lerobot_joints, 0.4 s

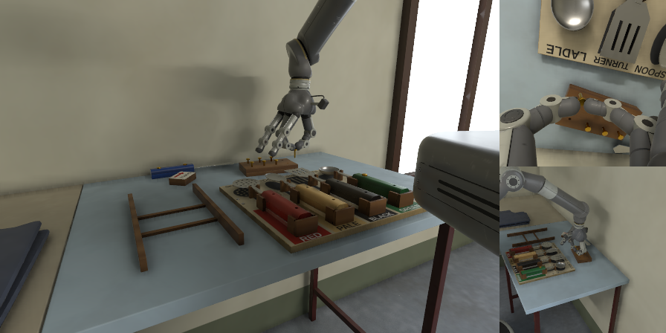R joints -13 46 7 79 -19 66 -124, 670 215 76, -4 7 -100, -56 82 8, 4, tips 0 -16 158, 30 112 167, 0 12 161, -30 111 167. Torso joints 719. Camera -166 371 248, 97 -2 -26, -3 -100 -2
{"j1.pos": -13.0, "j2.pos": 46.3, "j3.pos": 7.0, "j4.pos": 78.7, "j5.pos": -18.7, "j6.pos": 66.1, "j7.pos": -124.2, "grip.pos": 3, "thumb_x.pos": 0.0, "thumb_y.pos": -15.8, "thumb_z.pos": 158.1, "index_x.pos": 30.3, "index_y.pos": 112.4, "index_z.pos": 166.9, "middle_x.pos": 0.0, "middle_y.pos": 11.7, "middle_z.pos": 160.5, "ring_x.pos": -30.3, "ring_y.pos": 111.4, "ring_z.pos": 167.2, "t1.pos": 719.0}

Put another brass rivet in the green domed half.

{"j1.pos": -8.4, "j2.pos": 33.5, "j3.pos": 8.6, "j4.pos": 100.7, "j5.pos": -15.2, "j6.pos": 55.6, "j7.pos": -123.2, "grip.pos": 0, "thumb_x.pos": 0.0, "thumb_y.pos": -13.4, "thumb_z.pos": 157.5, "index_x.pos": 30.3, "index_y.pos": 112.1, "index_z.pos": 167.1, "middle_x.pos": 0.0, "middle_y.pos": 7.4, "middle_z.pos": 158.7, "ring_x.pos": -30.3, "ring_y.pos": 111.2, "ring_z.pos": 167.1, "t1.pos": 718.9}
